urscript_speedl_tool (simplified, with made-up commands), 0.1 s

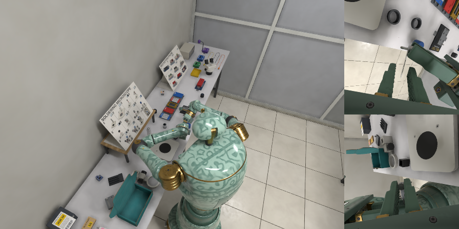R 73 1250 967, -53 55 -65, 13 81 57, 10. L 106 1253 941, 16 82 55, 21 -57 80, 22. Base. Camera 1443, 1 75 67, 100 -1 0

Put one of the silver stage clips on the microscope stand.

right: speedl(in_tool([0.000, 0.000, 0.000, 0.00, 0.00, 0.00]), a=5)
right: rq_move(255)
left: speedl(in_tool([-0.004, -0.001, -0.040, 0.00, 0.00, 0.00]), a=5)
left: rq_move(204)
set_base([0.000, 0.000, 0.00])
